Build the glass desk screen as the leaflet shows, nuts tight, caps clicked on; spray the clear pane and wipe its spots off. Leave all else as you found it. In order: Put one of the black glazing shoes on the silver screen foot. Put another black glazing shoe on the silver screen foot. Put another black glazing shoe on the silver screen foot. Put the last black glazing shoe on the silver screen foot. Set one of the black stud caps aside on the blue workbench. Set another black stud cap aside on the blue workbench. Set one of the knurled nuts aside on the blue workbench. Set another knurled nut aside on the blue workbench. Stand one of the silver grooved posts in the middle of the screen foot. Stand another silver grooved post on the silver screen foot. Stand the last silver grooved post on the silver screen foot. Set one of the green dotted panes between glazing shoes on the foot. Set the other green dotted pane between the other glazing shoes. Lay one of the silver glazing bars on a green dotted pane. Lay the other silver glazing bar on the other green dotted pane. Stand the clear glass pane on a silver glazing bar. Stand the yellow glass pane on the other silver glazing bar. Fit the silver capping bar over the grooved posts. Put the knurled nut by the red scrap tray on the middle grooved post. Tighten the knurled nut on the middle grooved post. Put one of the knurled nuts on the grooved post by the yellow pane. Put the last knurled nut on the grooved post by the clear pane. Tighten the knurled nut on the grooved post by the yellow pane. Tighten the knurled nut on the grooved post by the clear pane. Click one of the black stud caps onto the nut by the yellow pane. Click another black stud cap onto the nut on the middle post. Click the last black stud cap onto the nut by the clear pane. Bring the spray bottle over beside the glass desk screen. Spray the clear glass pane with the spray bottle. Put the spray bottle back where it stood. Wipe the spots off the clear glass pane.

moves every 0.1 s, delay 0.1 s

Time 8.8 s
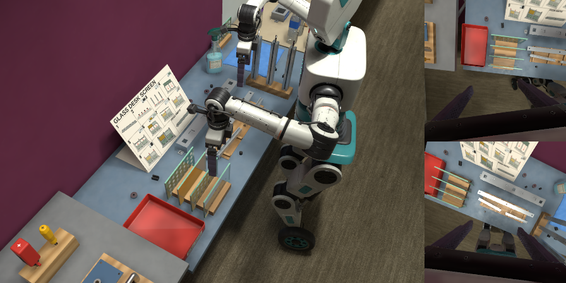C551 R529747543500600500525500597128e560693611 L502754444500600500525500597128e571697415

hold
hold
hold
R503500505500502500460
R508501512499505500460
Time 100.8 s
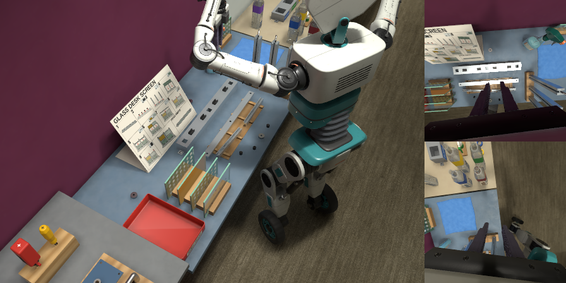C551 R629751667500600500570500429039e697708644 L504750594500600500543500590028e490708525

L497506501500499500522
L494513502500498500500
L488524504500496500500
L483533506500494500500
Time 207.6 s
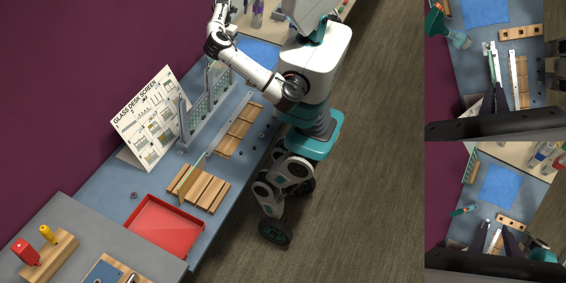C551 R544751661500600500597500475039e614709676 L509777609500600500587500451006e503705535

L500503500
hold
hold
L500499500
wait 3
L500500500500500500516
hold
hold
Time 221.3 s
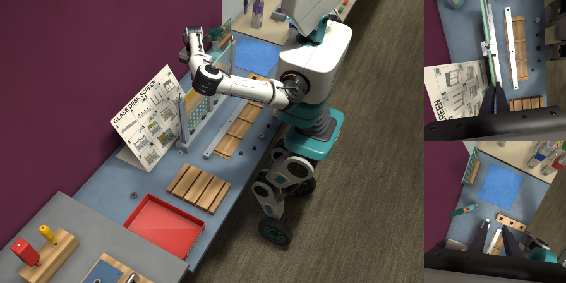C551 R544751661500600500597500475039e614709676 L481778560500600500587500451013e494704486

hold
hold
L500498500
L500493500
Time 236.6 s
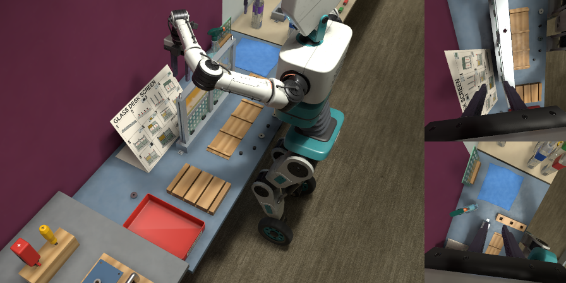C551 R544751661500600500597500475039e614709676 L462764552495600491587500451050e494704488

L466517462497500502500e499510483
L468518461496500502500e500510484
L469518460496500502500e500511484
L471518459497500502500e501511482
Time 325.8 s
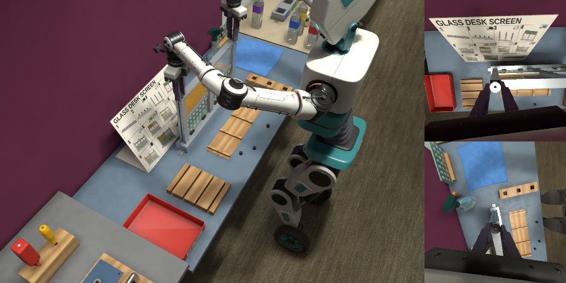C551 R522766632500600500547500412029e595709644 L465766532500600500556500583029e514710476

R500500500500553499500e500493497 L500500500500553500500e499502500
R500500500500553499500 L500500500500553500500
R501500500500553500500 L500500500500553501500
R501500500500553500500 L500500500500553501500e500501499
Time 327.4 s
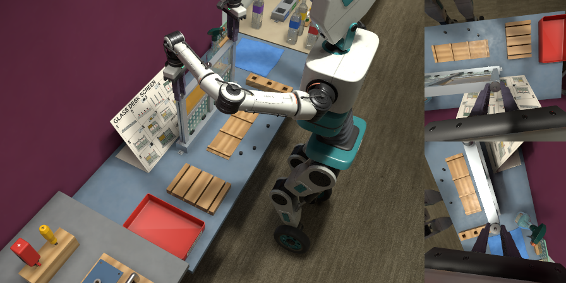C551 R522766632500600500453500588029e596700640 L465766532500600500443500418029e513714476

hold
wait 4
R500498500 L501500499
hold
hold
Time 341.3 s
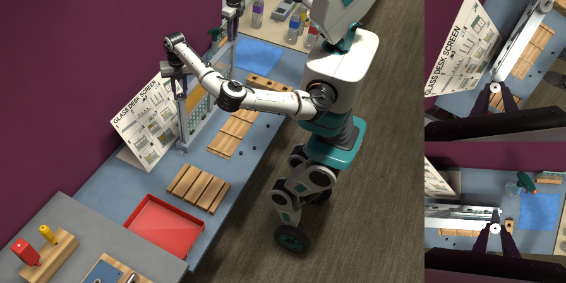C551 R522766632500600500556500583029e594713645 L465767532500600500600500506029e513712476

L500500500500554500500
L500500500500553500500
L500500499500553500500
L500500499500553500500e500500499
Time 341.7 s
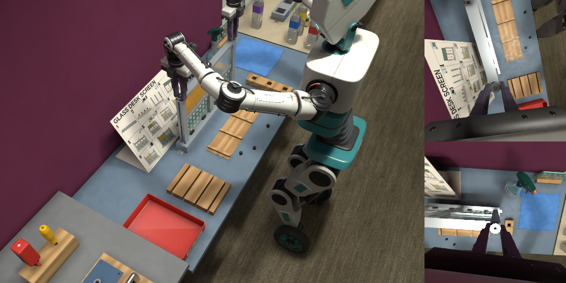C551 R522766632500600500556500583029e594713645 L465767532500600500566500425029e513714476

L500500500500553500500
L500500500500553500500
L500500500500553500500
L500500500500553500500e501500499
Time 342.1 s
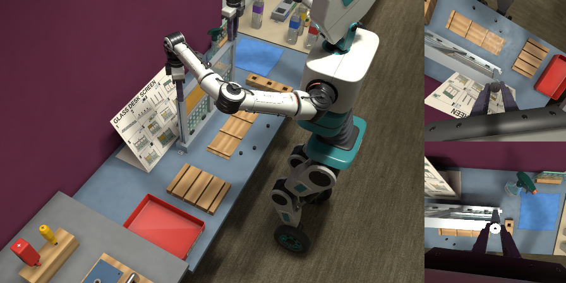C551 R522766632500600500556500583029e594713645 L465767532500600500492500400029e513715476

L500500500500554500500
L500500500500542500500
L500500500500520500500
hold
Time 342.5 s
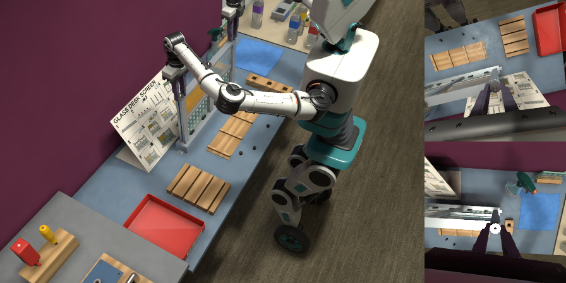C551 R522766632500600500556500583029e594713645 L465767532500600500439500421029e513715476

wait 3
R500501500
hold
hold
R500501500500522500500
R500501500500545500500
R500501500500552500500
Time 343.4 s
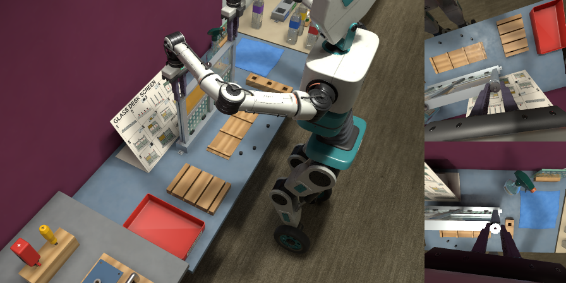C551 R522766632500600500567500575029e594713645 L465767532500600500439500421029e513715476

R500501500500552500500
R500502500500553500500
R501502500500553500500e500493499
R501502500500552499500
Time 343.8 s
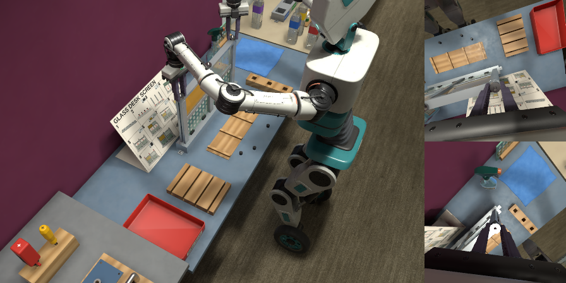C551 R522766632500600500600500495029e595711645 L465767532500600500439500421029e513715476

R500502500500552499500
R500502500500552499500
R501502500500553499500
R501502500500553499500
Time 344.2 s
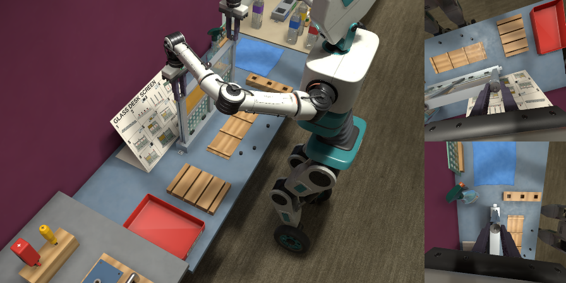C551 R522766632500600499574500432029e595710644 L465767532500600500439500421029e513715476

R501502500500552499500
R500502500500552499500
R500502500500553499500
R501502500500553499500
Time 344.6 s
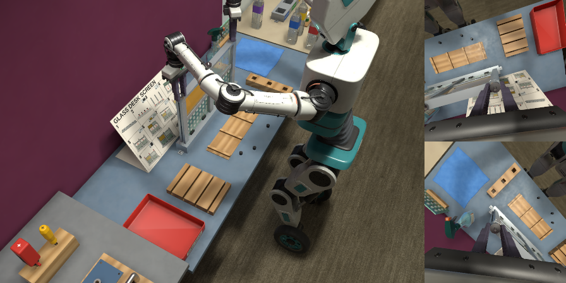C551 R522766632500600499503499400029e595708644 L465767532500600500439500421029e513715476

R501502500501552500500
R500502500501552499500e501492496
R500502500500552499500
R500502500500552499500
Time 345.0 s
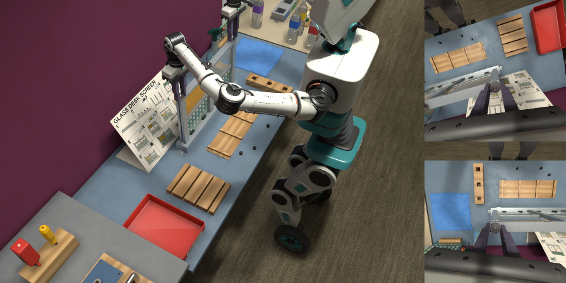C551 R522766632500600499431500428029e596706643 L465767532500600500439500421029e513715476

R501502500500553499500 L500500500
R501502500501553499500
R501502500501552499500
R500502500500552499500
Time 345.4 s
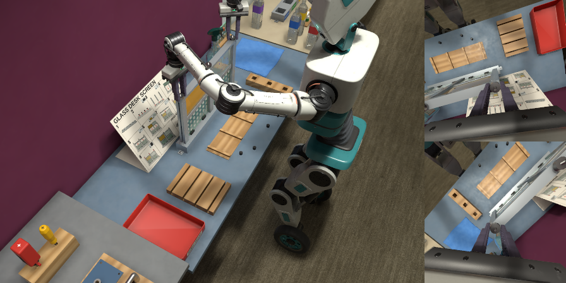C551 R522766632500600500400500499029e596704642 L465767532500600500439500421029e513715476

R500502500500553499500
R501501500500553499500
R501501500500549499500
R500500500500489500500
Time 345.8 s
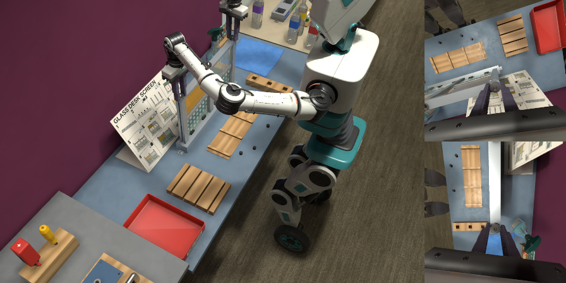C551 R522766632500600500428500570029e596702641 L465767532500600500439500421029e513715476

hold
hold
hold
hold
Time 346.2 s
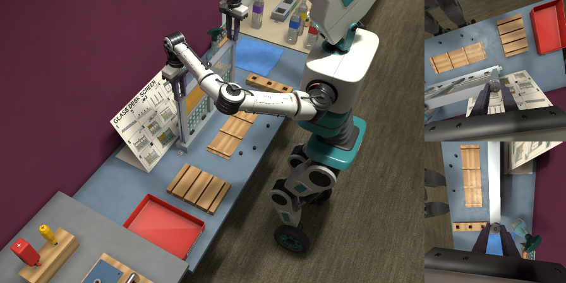C551 R522766632500600500422500563028e596702642 L465767532500600500439500421029e513715476

L500500500500500500510
hold
hold
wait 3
L500500500500495500500
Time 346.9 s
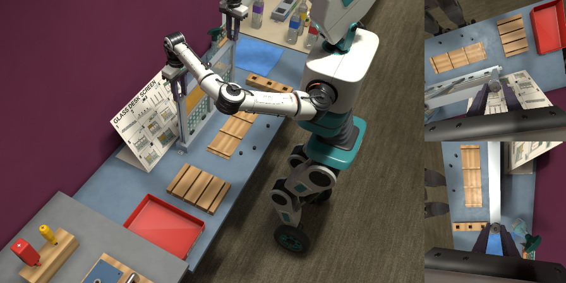C551 R522766632500600500422500563028e596702641 L465767532500600500439500421039e513715476

L500500500500476500500
L500500500500458500500
L500500500500450500500e501497500
L500500499500448500500
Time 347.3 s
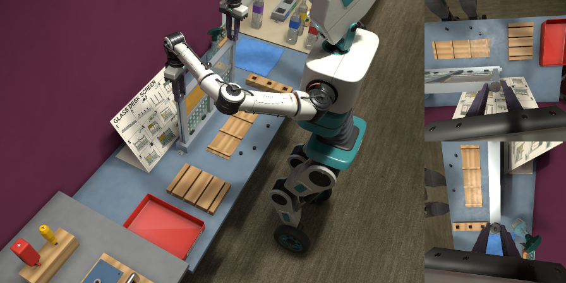C551 R522766632500600500422500563028e596702641 L465767532500600500468500405039e512715476

L500500500500448500500
L500500500500448500500
L500500500500448500500e500496501
L500500499500448500500
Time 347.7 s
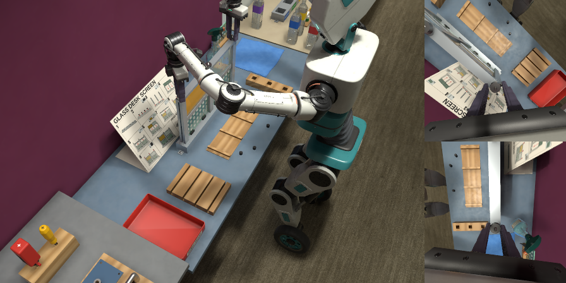C551 R522766632500600500422500563028e596702641 L465767532500600500553500416039e513714476

L500500500500448500500
L500501500500448500500e500498501
L500500500500448500500
L500499500500449500500e501495501
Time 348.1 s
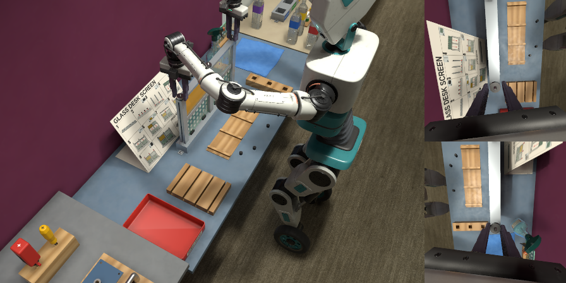C551 R522766632500600500422500563028e596702641 L465767532500600500598500478039e513713475

L500500499500449500500
L500500500500448500500
L500500500500448500500e501496501
L500500500500453500500
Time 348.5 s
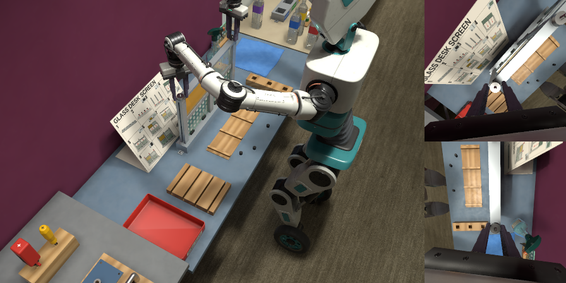C551 R522766632500600500422500563028e596702641 L465767532500600500589500545039e513712475

L500500500500472500500
hold
L500500500500499499500
L500500500500500500461
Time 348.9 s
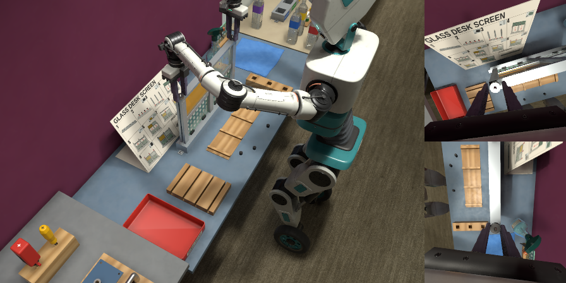C551 R522766632500600500422500563028e596702641 L465767532500600500561501579039e514711476

hold
hold
hold
hold
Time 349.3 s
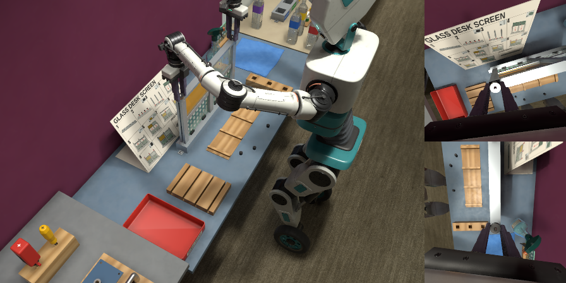C551 R522766632500600500422500563028e596702641 L465767532500600500561501579029e514711476

hold
L500500499500522500500
L500500499500544500500
L500500499500551500500e499501500
L500500499500551499500
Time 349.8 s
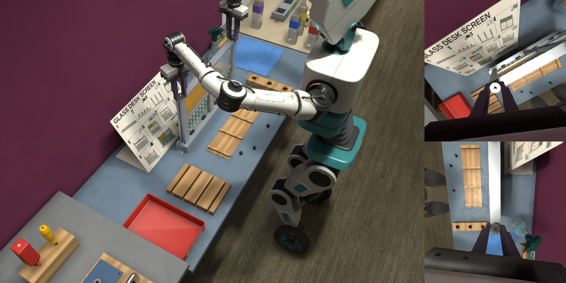C551 R522766632500600500422500563028e596702641 L465767532500600500588500547029e513712476

L500499499500551500500
L500499499500552500500
L500499500500552500500e501500499
L500499500500552500500
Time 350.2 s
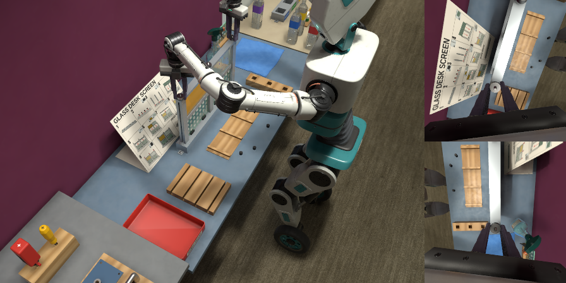C551 R522766632500600500422500563028e596702641 L465767532500600500596500472028e513713476

L500499500500552500500
L500499500500550500500
L501500500500539500500e500499500
L501500500500525500500
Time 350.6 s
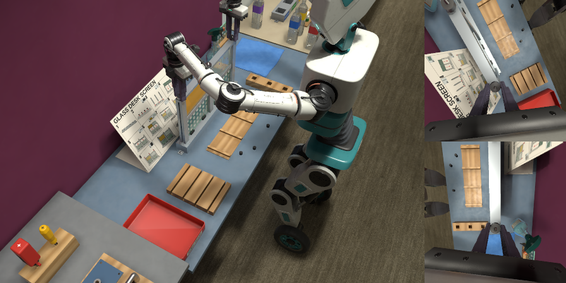C551 R522766632500600500422500563028e596702641 L465767532500600500552500415029e513714476

L500500500500518500500
L500500500500518500500
L500500500500518500500
L500500500500518500500
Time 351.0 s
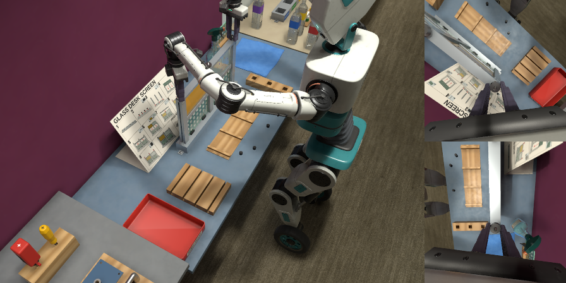C551 R522766632500600500422500563028e596702641 L465767532500600500529500404029e513714476

L500500500500518500500
L500500500500518500500
L500500500500518500500
L500500500500517500500
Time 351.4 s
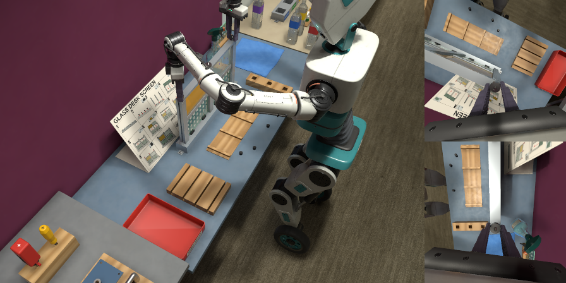C551 R522766632500600500422500563028e596702641 L465767532500600500499500400029e513715476

L500500500500517500500e501498499
R500500500 L500500500500499500500
hold
hold
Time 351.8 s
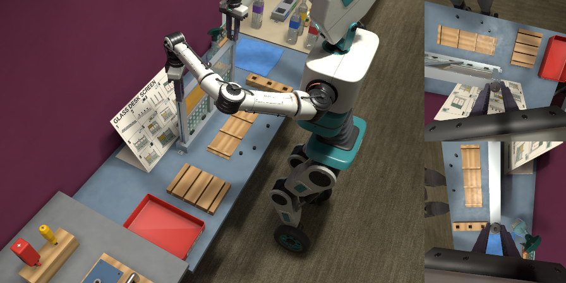C551 R522766632500600500422500563028e596702642 L465767532500600500491500400029e513715476

hold
hold
R500500500500500500511 L500500500500499500511
hold
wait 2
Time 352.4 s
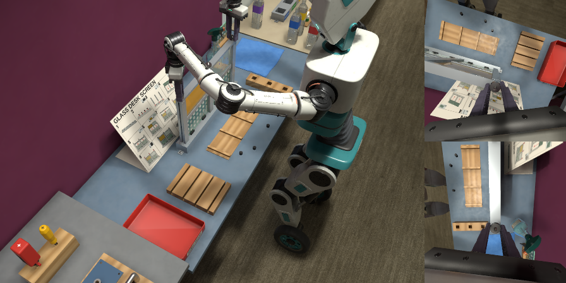C551 R522766632500600500422500563031e596702642 L465767532500600500492500400028e513715476

hold
hold
hold
R500495500 L500495500
R500488500 L500487500
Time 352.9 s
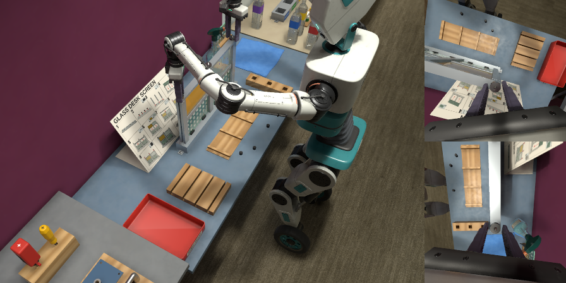C551 R522766632500600500422500563039e596702641 L465766532500600500492500400039e513714476

R501476500 L501474500
R502466500500498500500 L504464500
R508465503500493500500 L517480498500496500500
R515472506500487500500 L531508495500491500500
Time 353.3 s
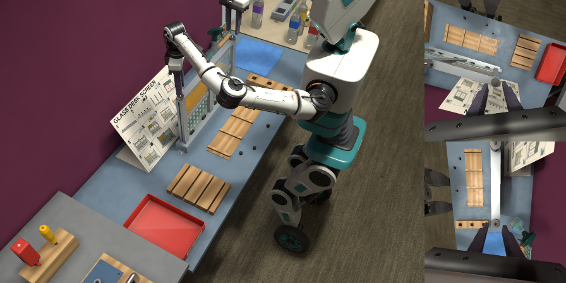C551 R523753633500600500419500559039e597697639 L468755532500600500494500400039e514710476

R519483507500483500500 L537529493500489500500
R520492507500482500500 L538539493500490499500
R521499508500482499500 L538543494500490499500e504516472
R520501508500482500500 L537543495500490499500e505515475
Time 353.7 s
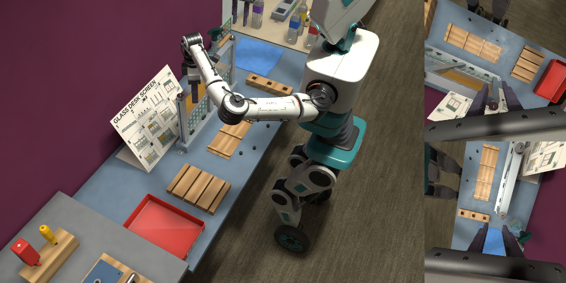C551 R532748636500600500407500535039e605696645 L484770529499600500510500400039e515717462

R520501507500482500500 L537542494500490499500e505516478
R520501507500482500500 L537542494500490499500e505515481
R520501507500482499500 L537542494500490499500e505514483
R520501508500482499500 L537542494500490499500e505513485
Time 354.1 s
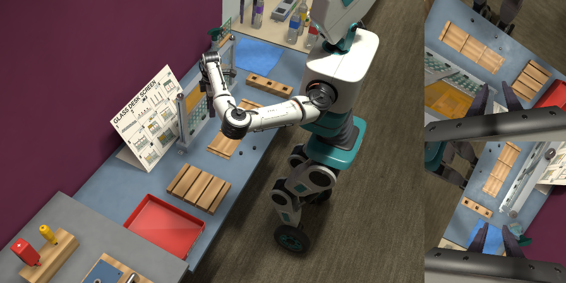C551 R540749639500600500401500512039e612696650 L498786527499600500523500403039e517722455

R520501508500482500500 L537541495501490499500
R521501508500482500500 L536541495501490499500
R521501508500482500500 L536541494500490499500
R520502507500482499500 L536541494500491499500
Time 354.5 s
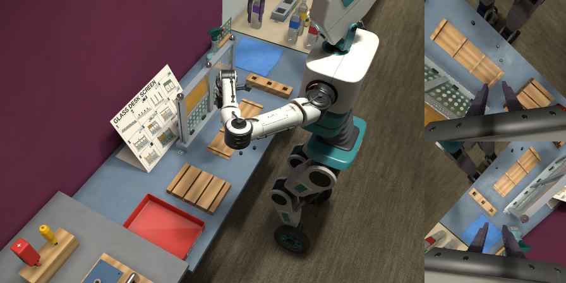C551 R550749643500600500402500481039e622699656 L516807524500600500540500408039e519730449

R520502507500483499500 L534542495500491500500
R520502507500483500500 L532544495500491500500
R520501508500482500500 L523545497500494500500
R520501508500482499500 L513544498500497500500e497516507
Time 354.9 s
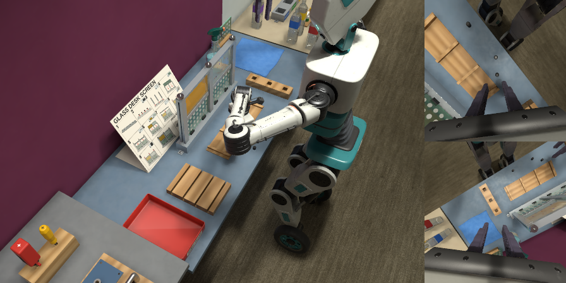C551 R558750645500600500409500458039e628701659 L529823522500600500550500413039e518736450

R519501507499483499500 L505534499
R517502506499485500500 L501522500
R513501505500489500500 L500511500
R508500503500493500500
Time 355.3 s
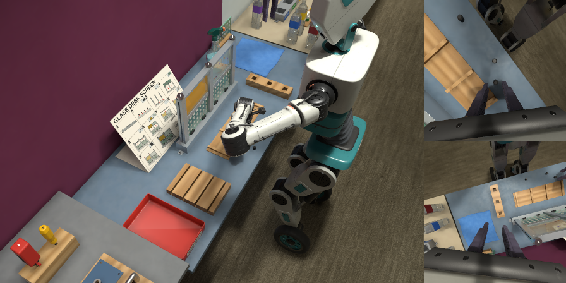C551 R566751648500600500423500436039e637705662 L531837522500600500551500414039e517742453

R503500501
hold
hold
L500504500
L500510500
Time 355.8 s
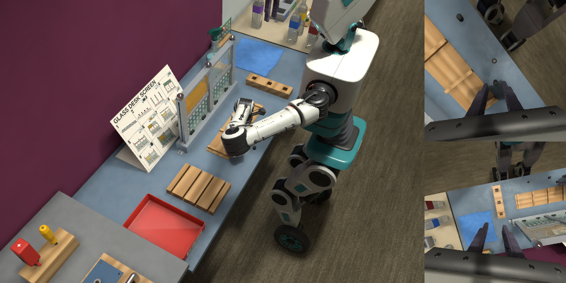C551 R567751649500600500425500434039e638705663 L531837521500600500551500414039e518743453

L500517500
L499521500
L500518500
L500512500
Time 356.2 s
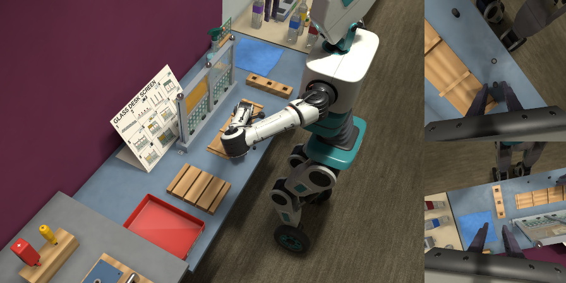C551 R567751649500600500425500434039e638705663 L531844521500600500551500414039e517746455

L500506500
hold
hold
L500499500501500499461
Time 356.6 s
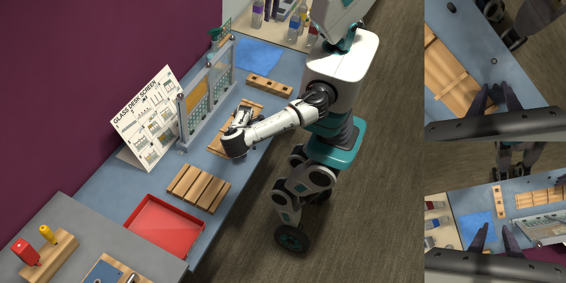C551 R567751649500600500425500434039e638705663 L531847521500600500551500414039e517747455

hold
L499500500500500500500
L500500500
hold
